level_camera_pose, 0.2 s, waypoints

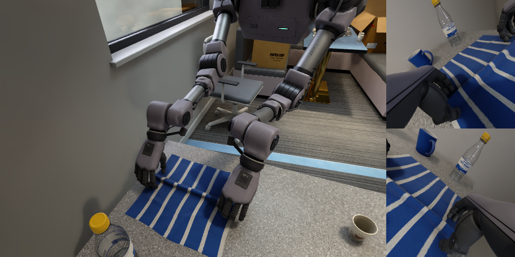R -149 545 454, 1 100 2, -39 2 -92, 48, tips 15 13 125, 23 77 125, 5 77 125, -14 78 122, -34 77 110. L 76 545 349, -7 100 5, 58 0 81, 38, tips 15 -20 124, 23 -73 125, 5 -73 125, -13 -74 122, -34 -74 110. Base. Camera 561, -3 60 80, 100 6 0
R463636364501600502461502408048t500500500i500500500m500500500r500500500l500500500 L519636337493600505558500581038t500500500i500500500m500500500r500500500l500500500 B500500500

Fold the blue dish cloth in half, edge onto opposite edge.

R463638364501600503461503408044t500502500i500501500m500501500 L519637337491600504558501581038i500499500
